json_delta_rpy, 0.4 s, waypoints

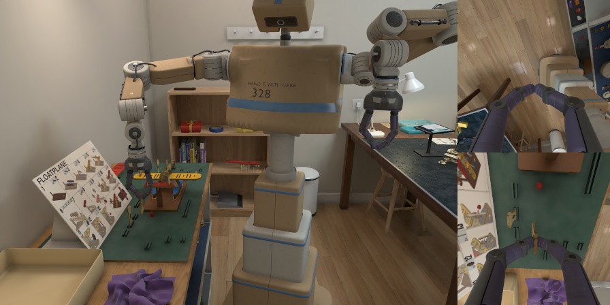R 369 -429 142, 1 0 -100, -31 95 -1, 0, tips 0 -5 145, 0 9 145. L 347 321 393, 0 0 -100, 0 -100 0, 0, tips 0 9 145, 0 -5 146. Base. Camera 1321 240 667, -90 -32 -31, -33 94 -1

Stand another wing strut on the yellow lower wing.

{"right": {"position": {"x": -112.9, "y": -86.1, "z": 30.1}, "rotation": {"roll": 1.2, "pitch": 1.0, "yaw": 0.0}, "thumb": {"thumb_x": 0.0, "thumb_y": 26.0, "thumb_z": -18.3}, "index": {"index_x": 0.0, "index_y": -40.0, "index_z": -30.0}}, "left": {"position": {"x": 0.0, "y": -0.3, "z": -0.1}, "rotation": {"roll": 0.0, "pitch": -0.1, "yaw": 0.0}, "thumb": {"thumb_x": 0.0, "thumb_y": -2.3, "thumb_z": -0.9}, "index": {"index_x": 0.0, "index_y": 4.1, "index_z": -2.1}}, "base": {"forward": 0.2, "left": 0.1, "turn_left": 0.0}}
